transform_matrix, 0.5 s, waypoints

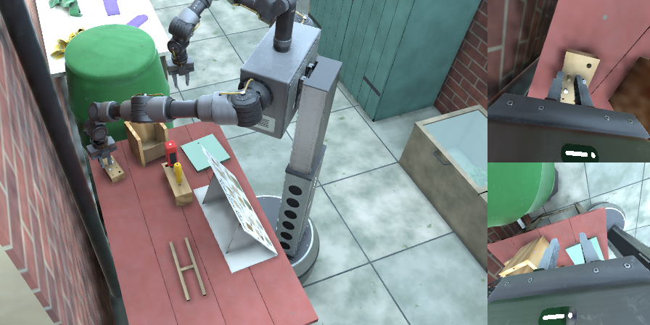R 507 -54 236, 0 0 -100, -75 -66 0, 40. L 659 360 48, 0 0 -100, -50 -86 0, 22. Base. Camera -359 1340 1576, 24 -61 -75, -91 -41 4
right matrix: 0.664 -0.748 -0.004 0.507 -0.748 -0.664 0.000 -0.054 -0.002 0.003 -1.000 0.236; gripper: 0.040
left matrix: 0.864 -0.504 -0.004 0.659 -0.504 -0.864 -0.001 0.360 -0.003 0.003 -1.000 0.048; gripper: 0.022
base: 0.000 0.000 0.000

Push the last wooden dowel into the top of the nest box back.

right matrix: 0.664 -0.748 -0.005 0.508 -0.748 -0.664 0.001 -0.054 -0.004 0.003 -1.000 0.236
left matrix: 0.863 -0.504 -0.001 0.660 -0.504 -0.863 0.007 0.360 -0.004 -0.005 -1.000 0.047; gripper: 0.000
